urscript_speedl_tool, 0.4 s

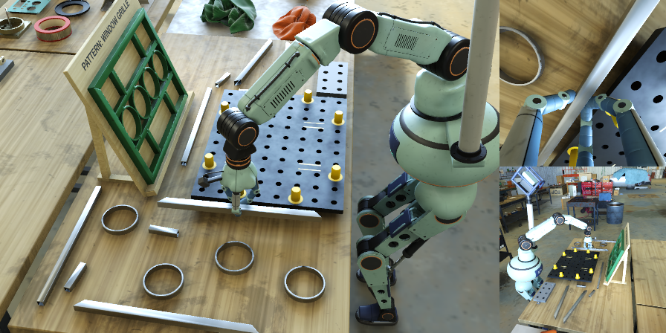R -34 1044 1020, -1 100 0, 14 0 99, 12, tips 0 -20 146, 5 10 141, -5 10 141. Base. Camera 1098, 0 67 75, 100 1 0

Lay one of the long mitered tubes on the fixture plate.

speedl(in_tool([-0.057, 0.081, -0.123, 0.00, 0.00, -0.44]), a=5)
rq_move(217)
set_thumb([0.000, 0.000, 0.000])
set_index([-0.001, 0.001, -0.003])
set_middle([0.000, 0.000, 0.000])
set_base([0.000, 0.000, 0.000])
